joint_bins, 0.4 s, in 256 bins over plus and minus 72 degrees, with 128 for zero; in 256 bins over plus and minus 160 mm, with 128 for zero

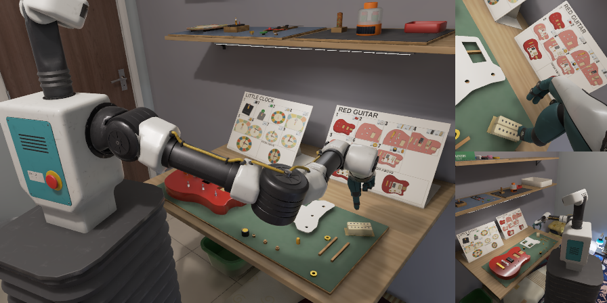R joints 0 72 82 80 -45 -21, 448 -614 904, 8 -8 -99, 99 15 6, 51, tips 15 14 124, 23 79 126, 7 80 126, -10 40 66, -21 39 59. Torso joints 348. Base. Camera -523 -685 1504, 81 41 -41, 42 -90 -8

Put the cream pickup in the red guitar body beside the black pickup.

160 109 92 127 99 89 136 128 128 128 128 128 128 128 128 128 128 128 128 128 128 128 128 128 128 128
